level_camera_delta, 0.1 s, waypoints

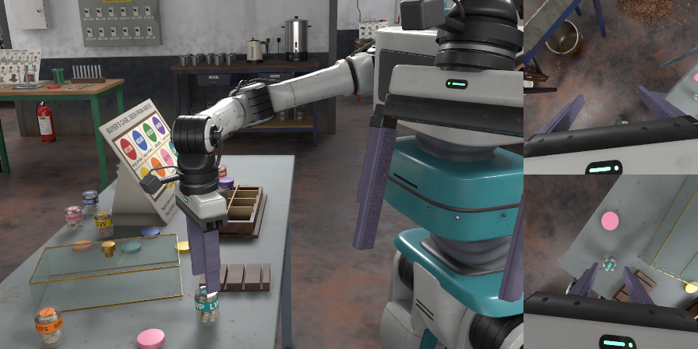R -113 452 808, 1 100 1, -45 -1 89, 60. L 145 218 411, -21 95 -21, -71 0 70, 128. Base. Camera 539, -1 31 95, 100 3 0

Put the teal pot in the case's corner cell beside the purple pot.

R499503495499500501500 L500500500501500500500 B500500500
